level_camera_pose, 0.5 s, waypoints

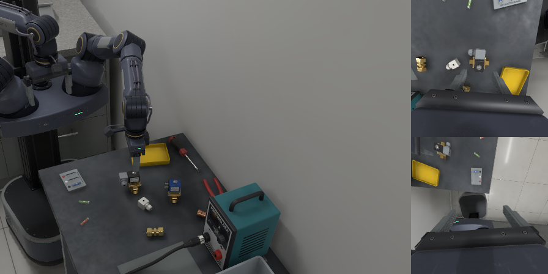R -381 855 1156, 0 100 0, -77 0 -64, 110. L -113 1058 1107, 0 100 0, -29 0 96, 60. Camera 2044, 8 64 77, 99 -12 0
R405714539500600500423500436110 L472764527500600500471500596060

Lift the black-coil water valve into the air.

L471782526500600500471500596044
